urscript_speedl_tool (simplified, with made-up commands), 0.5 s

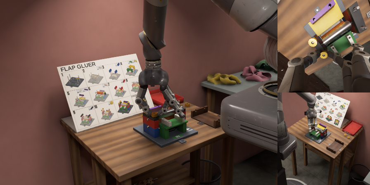R 42 428 1045, 0 100 0, 99 0 -11, 19, tips 0 -22 175, 30 102 174, 0 20 178, -30 106 171. Base. Camera 547, -1 32 95, 100 4 0

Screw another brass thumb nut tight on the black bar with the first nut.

speedl(in_tool([0.000, 0.000, -0.002, 0.00, 0.00, 0.18]), a=5)
rq_move(249)
set_thumb([0.000, 0.001, 0.000])
set_index([0.000, 0.010, -0.004])
set_middle([0.000, -0.001, -0.001])
set_ring([0.000, 0.000, 0.000])
set_base([0.000, 0.000, 0.000])
